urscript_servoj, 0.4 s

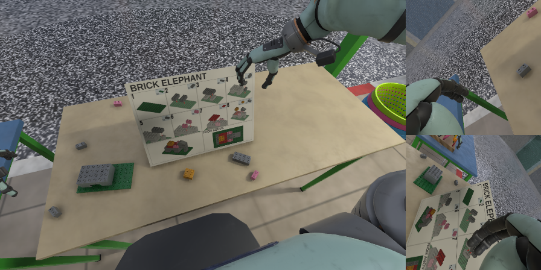R joints 80 98 -67 120 135 -62 -7, 418 -260 314, 0 0 -100, 51 86 0, 44, tips 12 11 104, 18 67 105, 3 67 105. L joints 94 101 -115 130 54 -56 105, 412 385 162, -1 1 -100, -96 -28 1, 81, tips 13 20 98, 18 -99 98, 4 -99 100. Torso joints 269. Base. Camera 114 -22 605, 53 -19 -83, -29 -96 3
servoj([1.4015, 1.7075, -1.1636, 2.0890, 2.3620, -1.0759, -0.1186]) # right
rq_move(116) # right
set_thumb([0.012, 0.011, 0.104]) # right
set_index([0.018, 0.067, 0.105]) # right
set_middle([0.003, 0.067, 0.105]) # right
servoj([1.6324, 1.7619, -2.0050, 2.2716, 0.9449, -0.9816, 1.8323]) # left
rq_move(0) # left
set_thumb([0.013, 0.020, 0.098]) # left
set_index([0.018, -0.099, 0.098]) # left
set_middle([0.004, -0.099, 0.100]) # left
set_torso([0.269])
set_base([0.000, 0.000, 0.0000])

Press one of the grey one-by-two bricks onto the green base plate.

servoj([1.4028, 1.7085, -1.1629, 2.0896, 2.3629, -1.0769, -0.1178]) # right
set_thumb([0.012, 0.010, 0.104]) # right
set_index([0.018, 0.068, 0.105]) # right
servoj([1.4190, 1.5749, -2.1098, 2.3724, 0.7013, -1.3467, 2.6095]) # left
set_thumb([0.012, 0.020, 0.098]) # left
set_index([0.018, -0.099, 0.099]) # left
set_base([0.000, 0.000, 0.0002])
